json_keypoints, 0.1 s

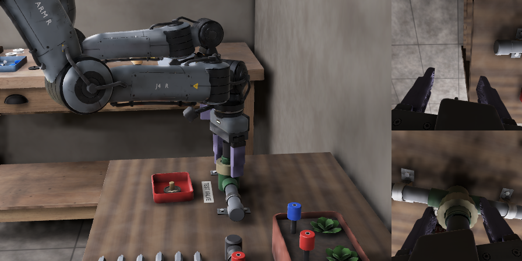R 433 32 67, 0 0 -100, 37 -93 0, 72. L 403 282 119, 0 0 -100, -20 -98 0, 70. Base. Camera 323 -1072 555, 3 94 -34, 100 -4 -2
{"right": {"points": [432.9, 31.5, 187.1, 415.7, 74.3, 67.1, 450.0, -11.1, 67.1]}, "left": {"points": [402.8, 281.9, 238.5, 393.7, 237.6, 118.6, 411.8, 325.7, 118.4]}, "base": [0.0, 0.0, 0.000]}

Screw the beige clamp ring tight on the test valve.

{"right": {"points": [433.0, 31.8, 187.2, 416.6, 74.2, 67.0, 450.8, -11.3, 67.4]}, "left": {"points": [402.9, 281.8, 238.5, 393.9, 237.4, 118.6, 412.0, 325.6, 118.4]}, "base": [0.0, -0.1, 0.000]}
